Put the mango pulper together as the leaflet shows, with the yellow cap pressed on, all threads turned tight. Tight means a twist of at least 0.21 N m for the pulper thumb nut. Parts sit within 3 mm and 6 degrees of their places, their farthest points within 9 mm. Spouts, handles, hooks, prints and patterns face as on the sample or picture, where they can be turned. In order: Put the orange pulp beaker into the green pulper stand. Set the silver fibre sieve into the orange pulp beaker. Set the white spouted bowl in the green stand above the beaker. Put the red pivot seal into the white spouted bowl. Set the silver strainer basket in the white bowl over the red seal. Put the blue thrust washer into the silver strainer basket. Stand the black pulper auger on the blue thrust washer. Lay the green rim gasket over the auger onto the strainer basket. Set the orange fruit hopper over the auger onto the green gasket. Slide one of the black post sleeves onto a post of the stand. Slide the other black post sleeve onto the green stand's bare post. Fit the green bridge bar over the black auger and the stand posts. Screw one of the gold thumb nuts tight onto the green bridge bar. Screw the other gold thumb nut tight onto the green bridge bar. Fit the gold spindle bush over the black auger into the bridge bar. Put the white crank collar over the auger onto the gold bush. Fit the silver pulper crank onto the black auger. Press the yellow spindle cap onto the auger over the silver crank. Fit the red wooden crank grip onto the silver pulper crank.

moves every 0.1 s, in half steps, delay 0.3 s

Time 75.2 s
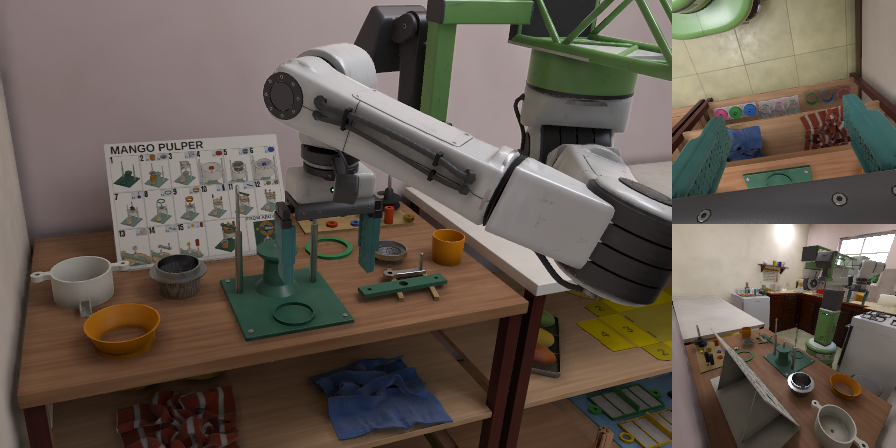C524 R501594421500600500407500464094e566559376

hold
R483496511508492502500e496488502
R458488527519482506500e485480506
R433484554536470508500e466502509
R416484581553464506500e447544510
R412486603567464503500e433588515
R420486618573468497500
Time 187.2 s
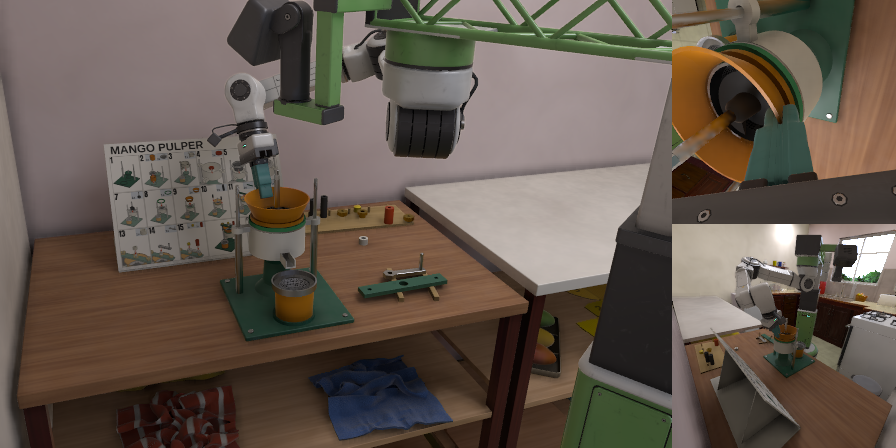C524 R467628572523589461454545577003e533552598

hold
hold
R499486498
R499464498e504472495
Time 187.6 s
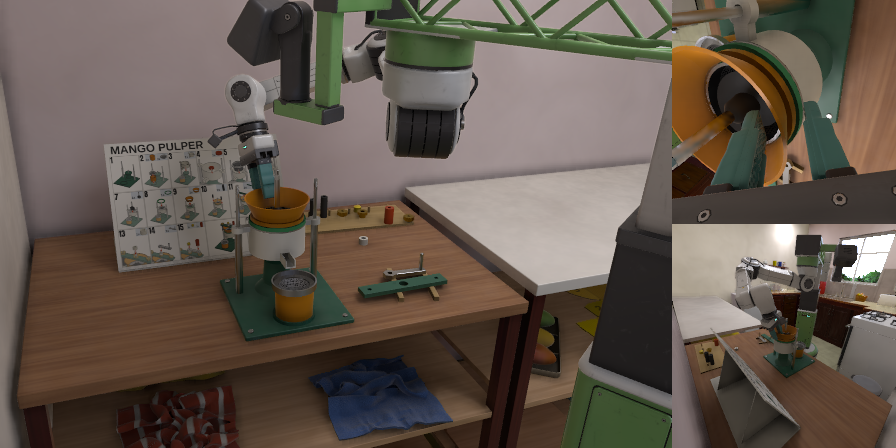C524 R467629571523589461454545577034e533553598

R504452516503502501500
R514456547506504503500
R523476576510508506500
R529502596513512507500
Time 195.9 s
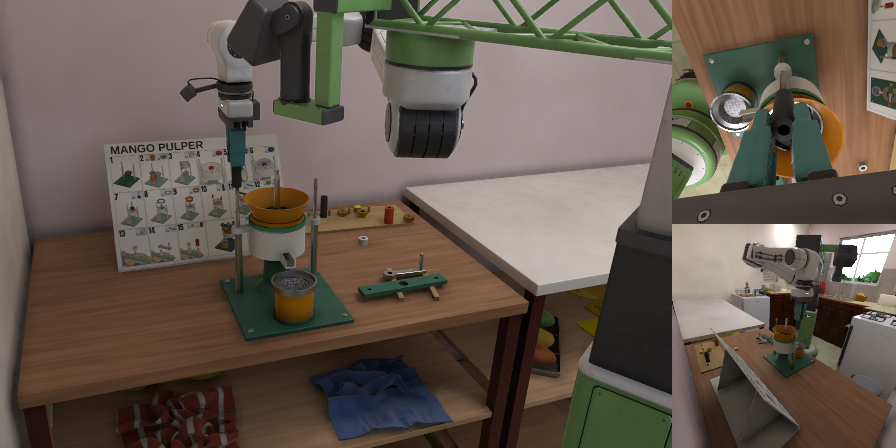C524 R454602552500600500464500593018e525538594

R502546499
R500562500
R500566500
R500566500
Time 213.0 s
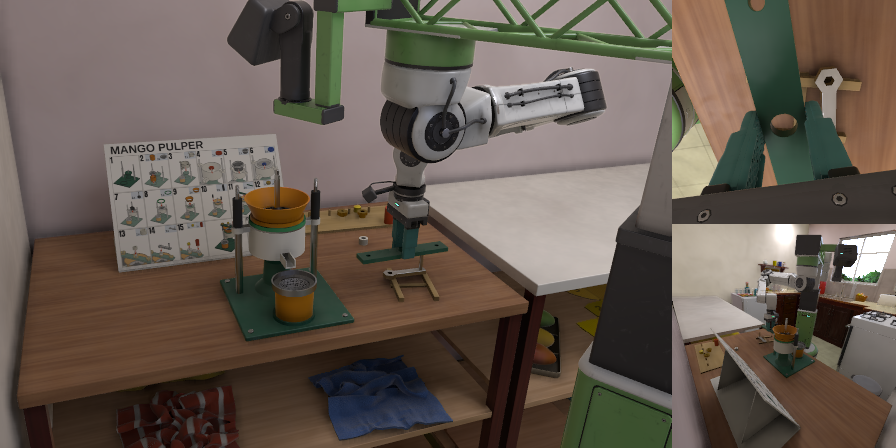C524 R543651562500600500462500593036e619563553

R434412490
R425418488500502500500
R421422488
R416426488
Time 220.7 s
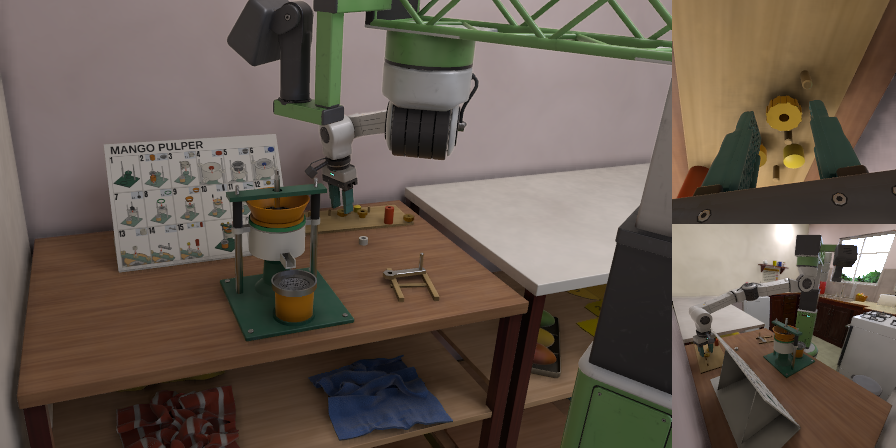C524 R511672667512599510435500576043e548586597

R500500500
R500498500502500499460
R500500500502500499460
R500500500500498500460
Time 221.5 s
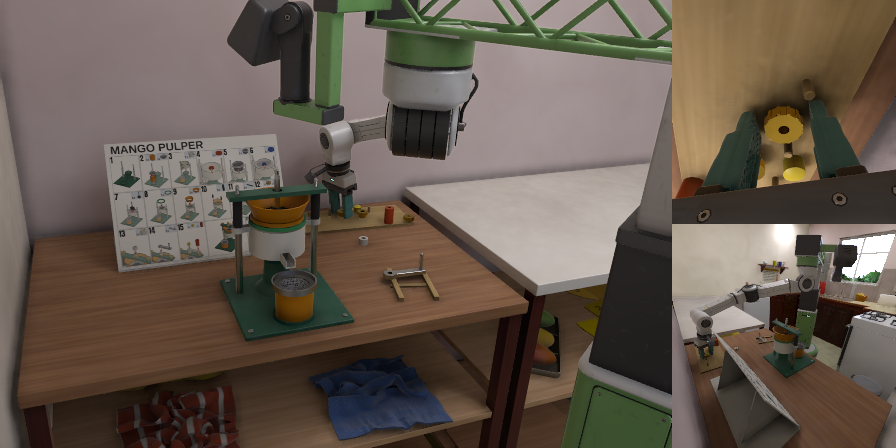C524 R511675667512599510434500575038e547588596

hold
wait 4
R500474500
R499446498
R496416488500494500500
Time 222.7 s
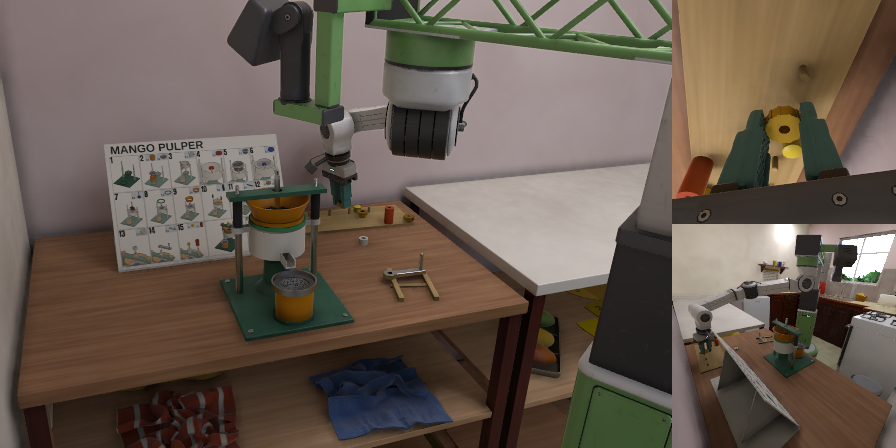C524 R511665666512599511433500574028e551582597

R451446408498440501500
R449454405497438499500e532472492
R448456403497436499500
R447456401500436500500
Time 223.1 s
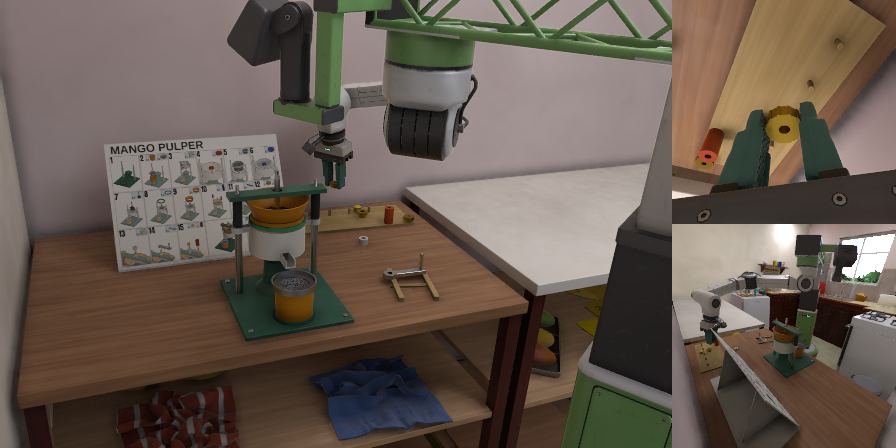C524 R504648654508599514414500551028e562569596

R449458400500436500500
R448456403498436501500
R448456403497436499500
R450456402500436500500
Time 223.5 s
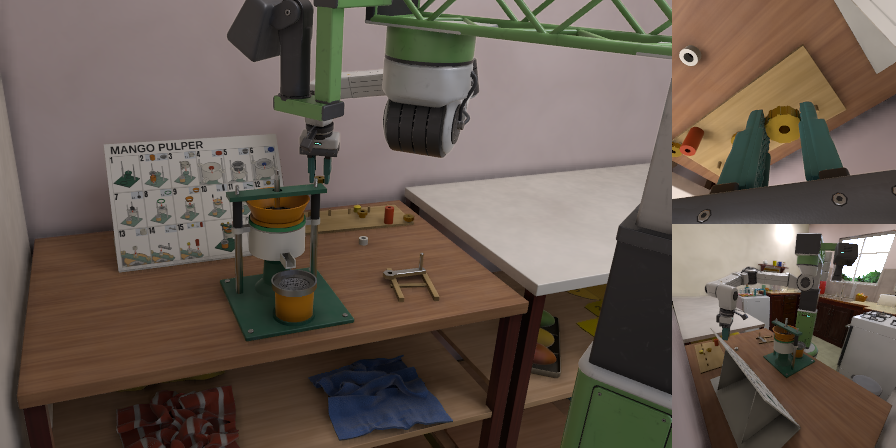C524 R494639634502599516400500509028e568562595

R451456399500436500500
R451458399498436501500
R451458399497436499500
R452458401500438500500
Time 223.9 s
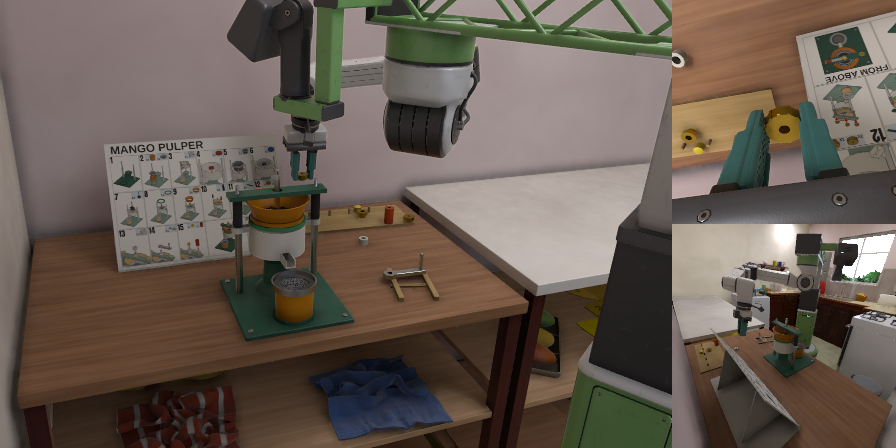C524 R483630613494599515407500463028e567556594

R451458399500438500500
R453458398498436501500
R455458399500436500500
R455458399500438500500
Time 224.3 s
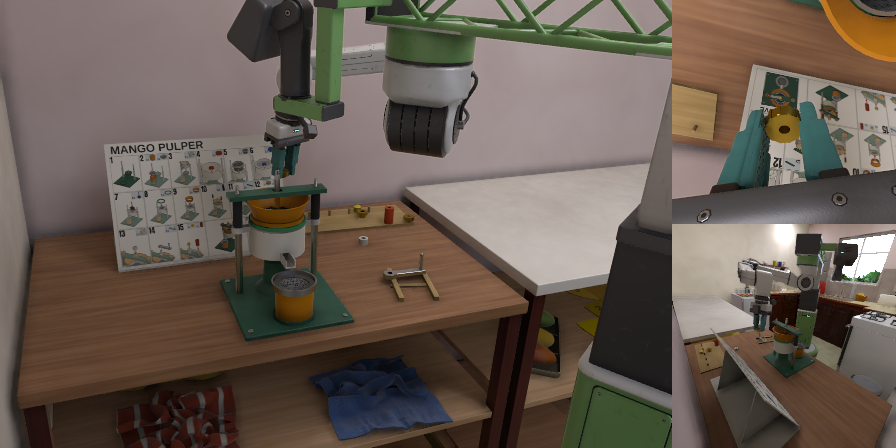C524 R473621592488599511433501426028e561551595

R454460397500438500500
R456464401500438500500
R460472408498442501500
R471500436497460499500
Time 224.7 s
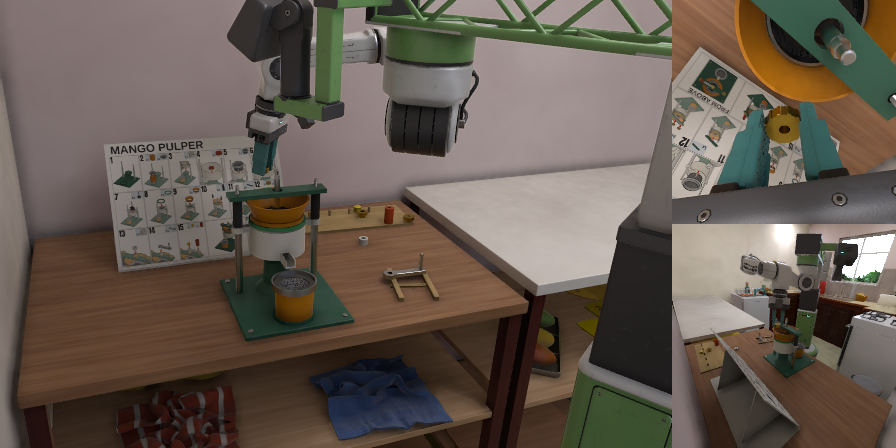C524 R462611569485599504479501402028e545546597

R485524467500480500500
R495524487500492500500
hold
hold
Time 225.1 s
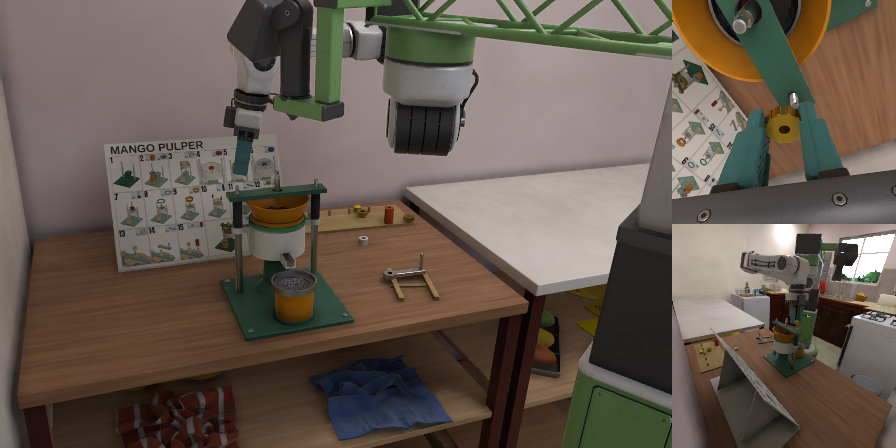C524 R455608553484599498512500401028e535546597

hold
R501504502
R499508503
R499512503
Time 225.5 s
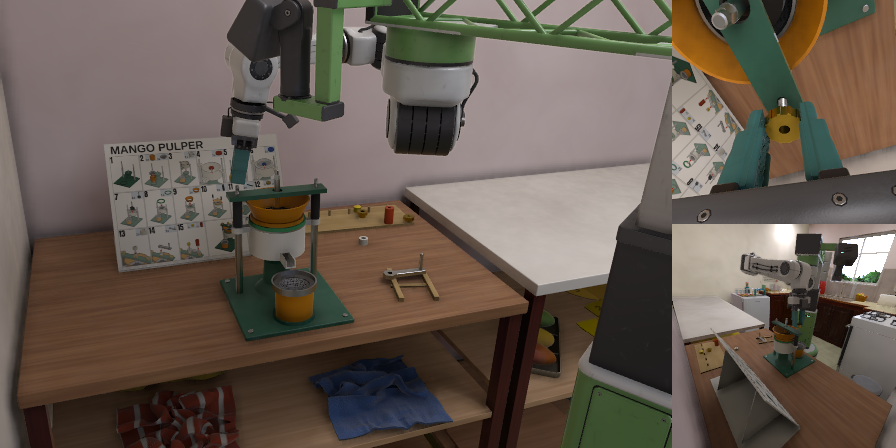C524 R454611551485599498516500401028e533548597

R500512500
hold
hold
hold
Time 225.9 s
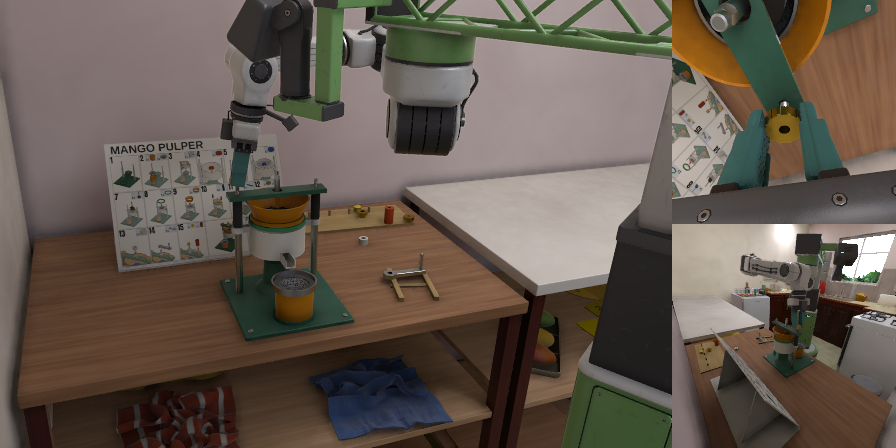C524 R454613552485599497516500401028e533549598

R500506500
R500512500
R500512500
R500510500500508500500
R500506500500546500500
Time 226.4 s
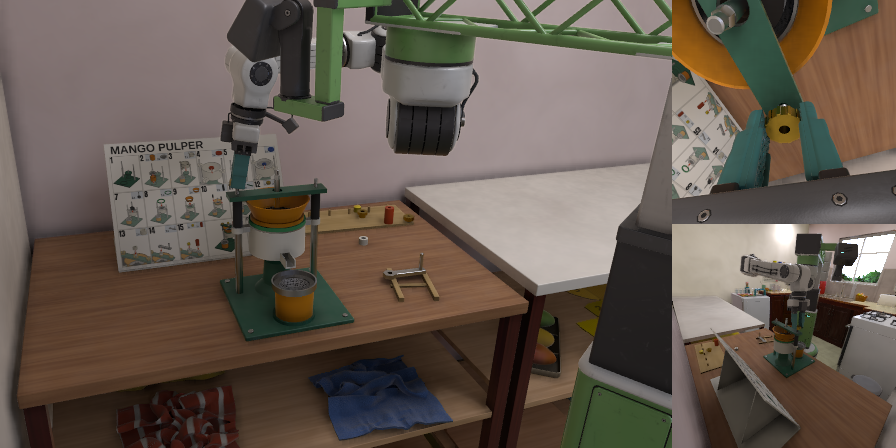C524 R454614552485599498516500401028e532550598

R500502500500586500500
R500500500500608500500
R500500500500612500500
R500500500500614500500
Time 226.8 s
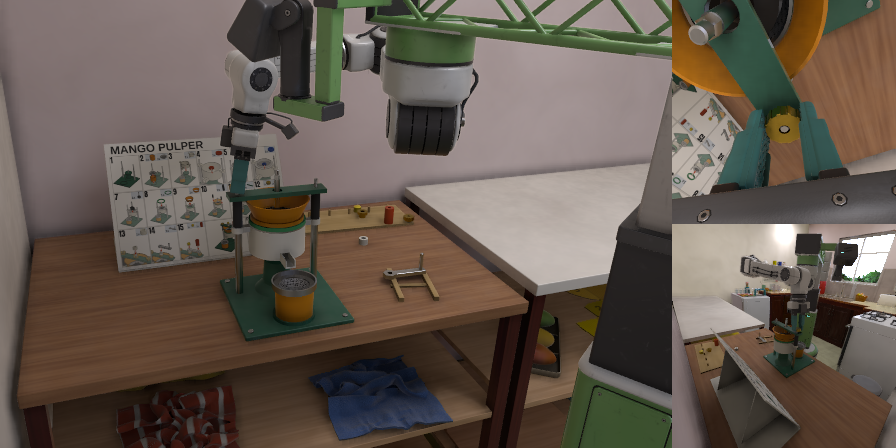C524 R454616551484599499503500400028e532550598

R500500500500616500500
R500500500500618500500
R498500501500618500500
R498500501500616500500
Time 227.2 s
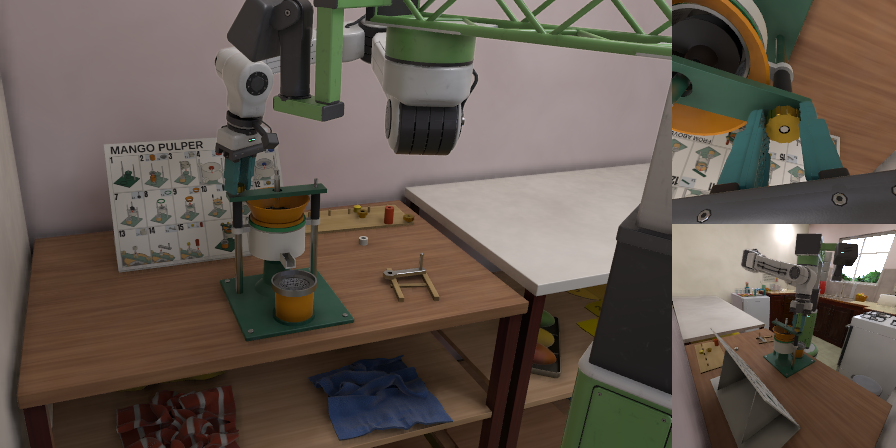C524 R454616551490599512424500435028e522542595

R498500501500618500500
R498500501500618500500
R498500501500618500500
R496500502500618500500
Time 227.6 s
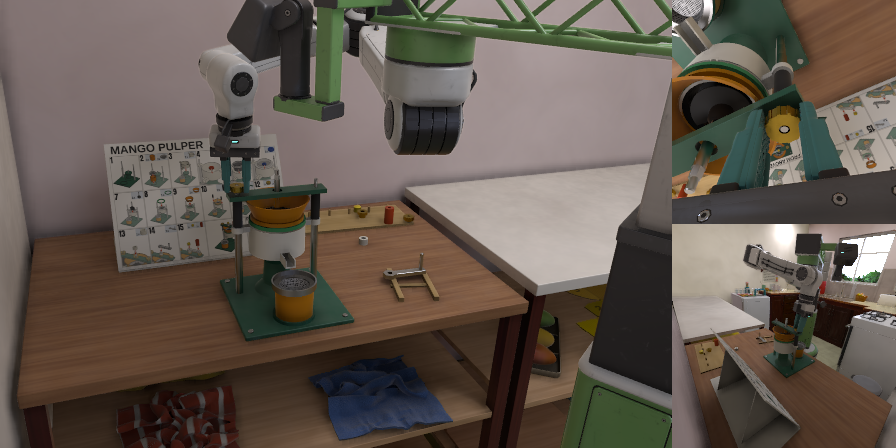C524 R454616551500599515400500503028e516540593

R496500502500616500500
R496500502500616500500
R496500502500618500500
R497500504500618500500
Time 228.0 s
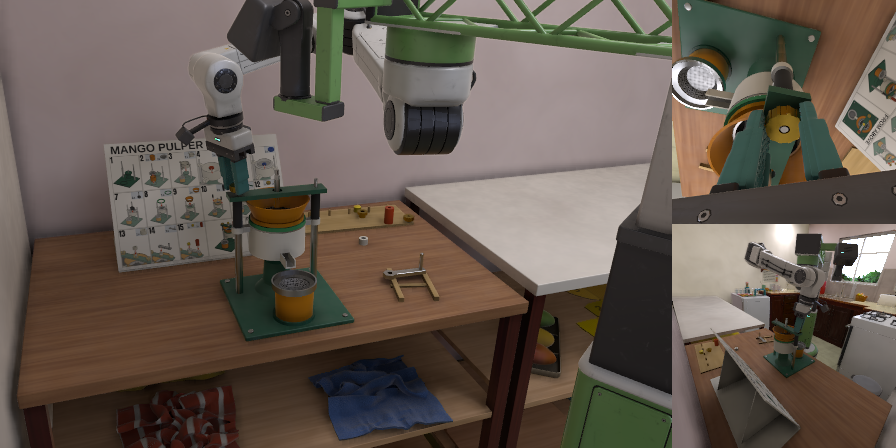C524 R454616551512599510437500577028e513538592

R497500504500618500500
R497500504501618502500
R497500504501618502500e538508512
R497500504501618502500
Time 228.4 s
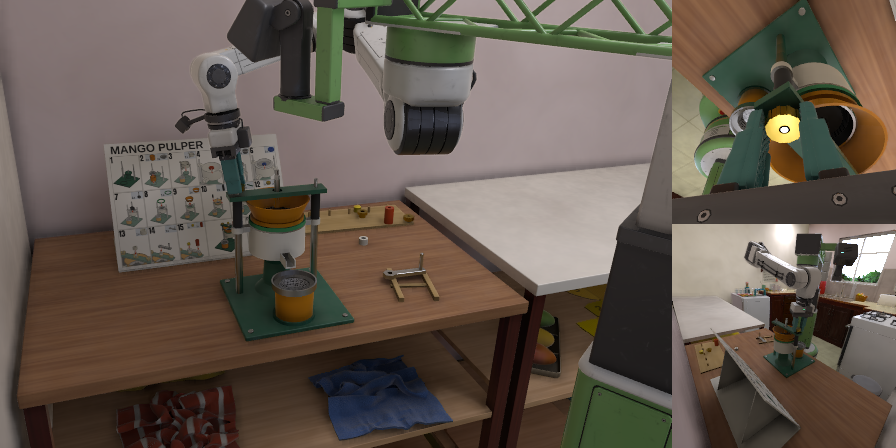C524 R454616551516599497515500599028e515537592

R497500504501618502500
R499500503501618502500
R500502504500614500510
R500500504500580500508
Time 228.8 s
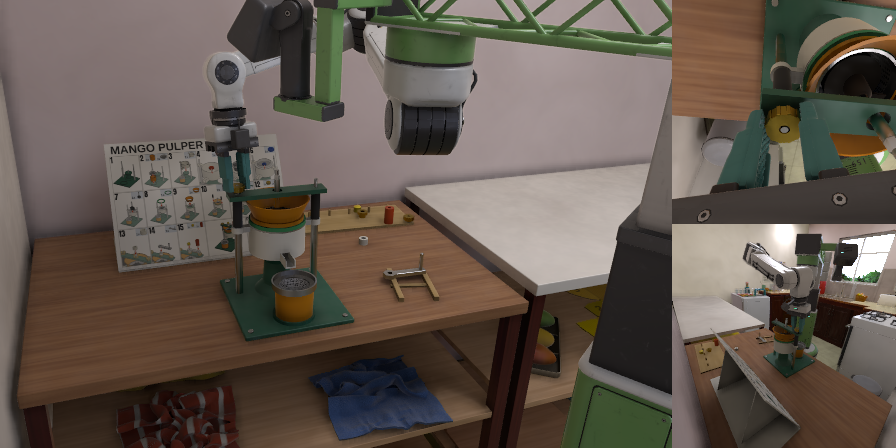C524 R454616552507599485589500545028e523536593

hold
R499500503503508501500
hold
hold
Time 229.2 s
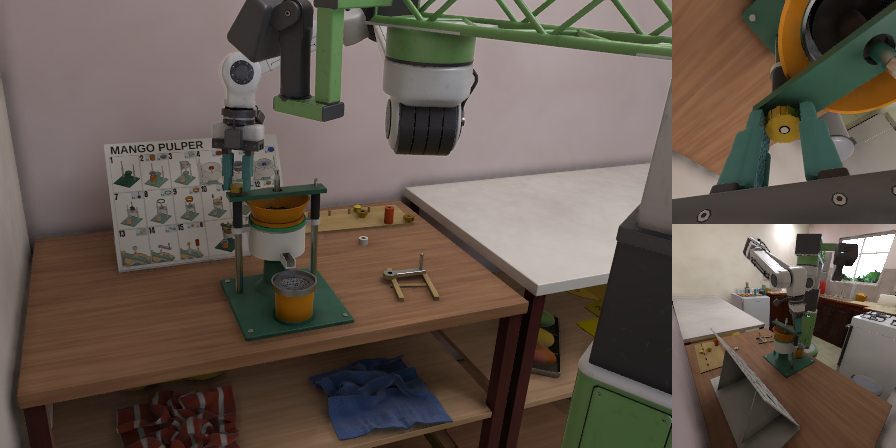C524 R454616552497599484598500482028e528531592

R500500500
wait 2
R500500500500452500500e494552519
R500500500502406499500
R500500500503384501500
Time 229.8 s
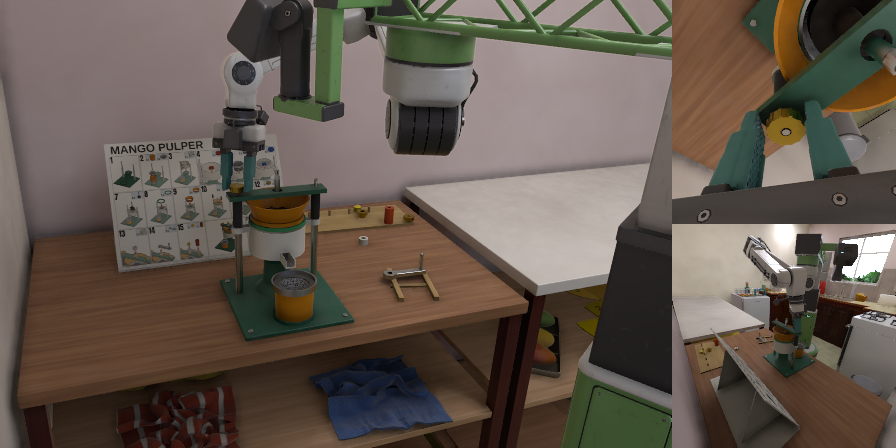C524 R454617552496599485598500479036e528530591

R501498497505382502500
R500500500504382503500
R499500498504384503500
R502500499502384504500
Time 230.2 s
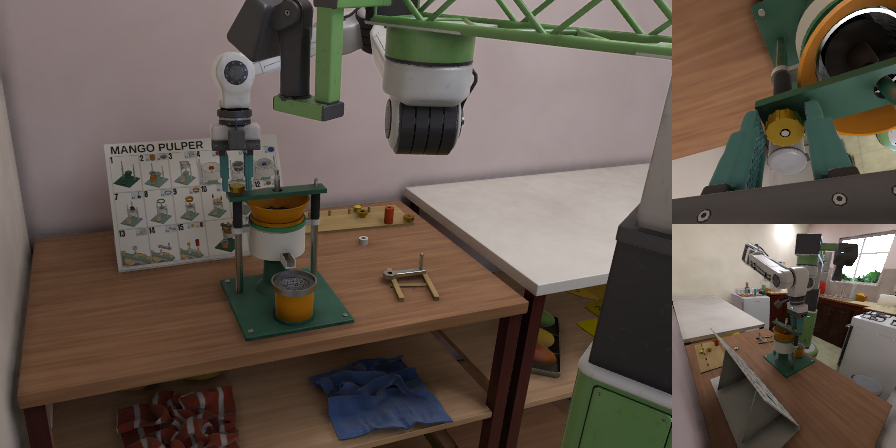C524 R454617552504599486595500532036e524539594

R502500499502382504500
R500500500500382504500
R499498498500384504500
R500498500499384503500
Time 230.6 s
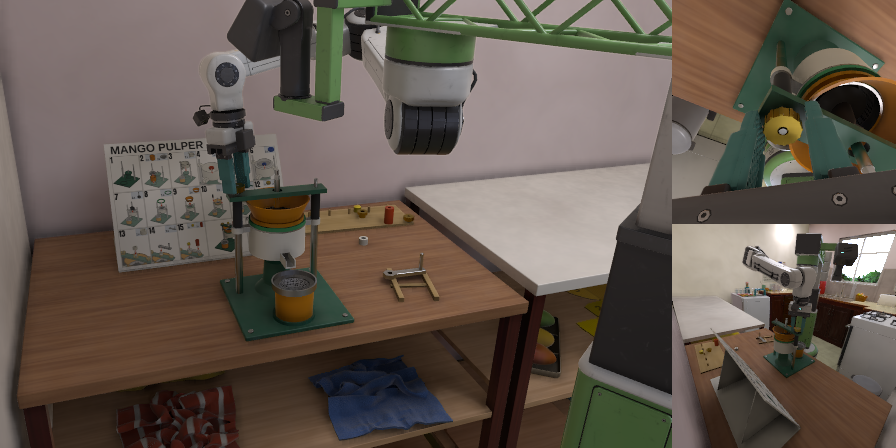C524 R454617552510599495539500592036e519542594

R500500500499382503500
R500500500497382504500
R502500499496384502500
R502500499496384502500
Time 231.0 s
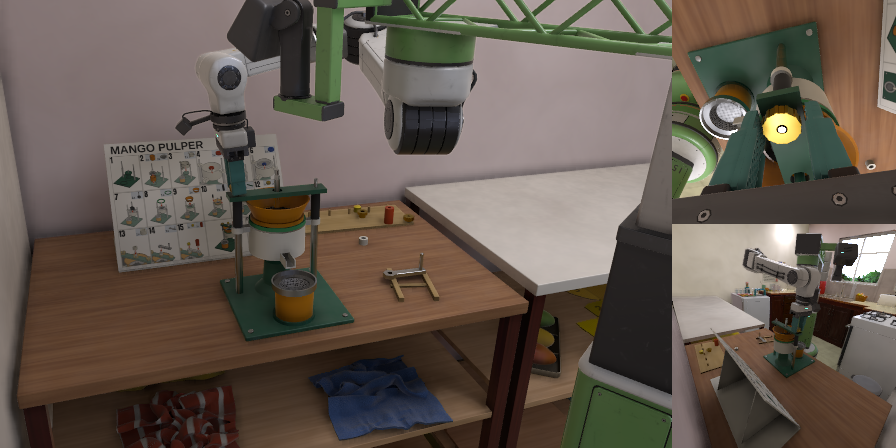C524 R454617552508600504457500590036e517544594

R500500500496382502500
R500498500496382500500
R499498498497382499500
R500500500497384499500
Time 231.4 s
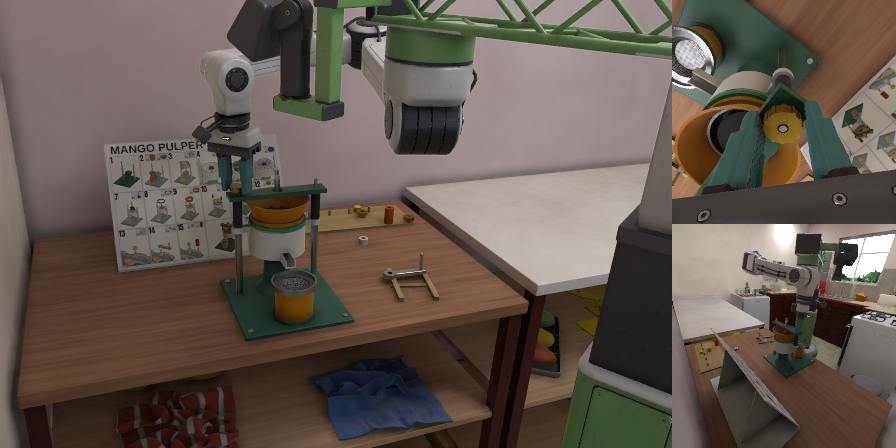C524 R454617552502600506404500528036e520548596

R500500500496384497500
R500500500498382496500
R499500498498382496500
R502500499498382496500
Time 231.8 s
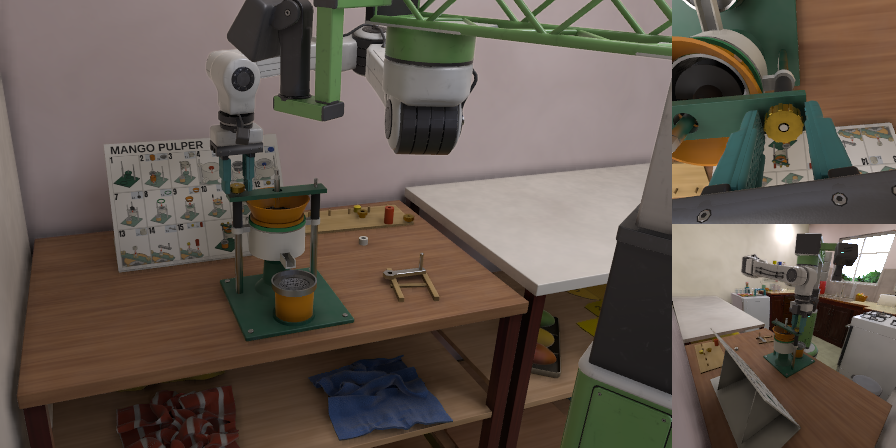C524 R454617552498600503416500446036e523552597

R502500499498390496464
R500498500501430497500
R500498500502472499500
hold
